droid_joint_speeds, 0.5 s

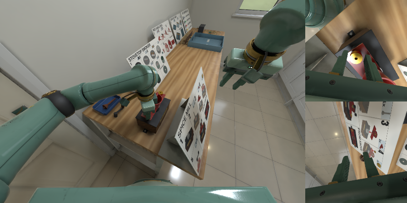R joints 137 59 -115 125 -115 104 -128, 416 -278 1170, 26 -10 -96, 38 92 0, 32. L joints 74 16 -74 104 118 -130 -126, 407 25 999, 0 -1 -100, 97 26 0, 38. Torso joints 375. Base. Head 0 49. Camera 131 0 1408, 65 0 -76, 0 -100 0

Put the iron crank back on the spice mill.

[0.01, 0.00, 0.00, 0.00, 0.00, 0.01, 0.00, 0.71, 0.12, 0.01, 0.01, 0.03, 0.16, -0.05, 0.13, 0.66, -0.003, 0.000, 0.000, 0.000, 0.00, 0.00]
